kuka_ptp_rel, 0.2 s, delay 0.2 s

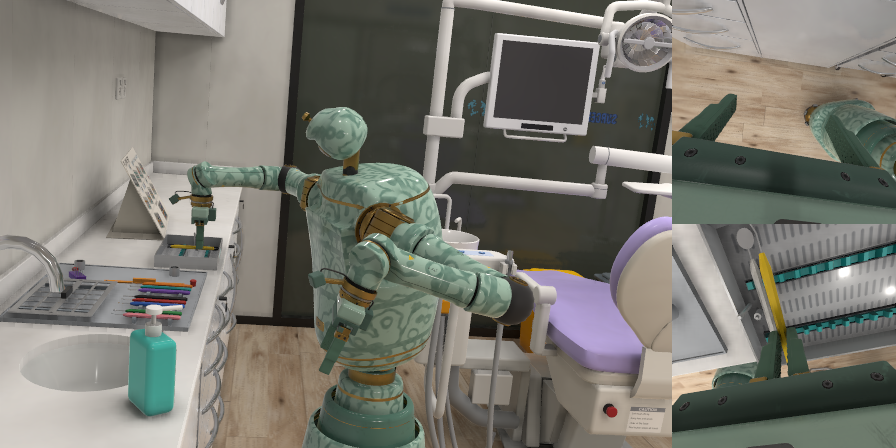R joints 109 95 -95 111 127 -112 67, 382 -503 65, -1 1 -100, -25 -97 0, 9. L joints -54 56 79 139 121 -103 28, 304 444 82, 32 -12 -94, -34 -94 0, 110. Torso joints 231. Base. Camera 784 1687 600, -35 -92 -19, -94 34 9

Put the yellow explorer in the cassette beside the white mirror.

R: PTP_REL {A1 -0.08, A2 -0.10, A3 -0.07, A4 -0.19, A5 -0.13, A6 0.20, A7 -0.19}
R: GRIP(0.0)
L: PTP_REL {A1 0.00, A2 0.05, A3 -0.02, A4 -0.01, A5 -0.02, A6 0.01, A7 0.03}
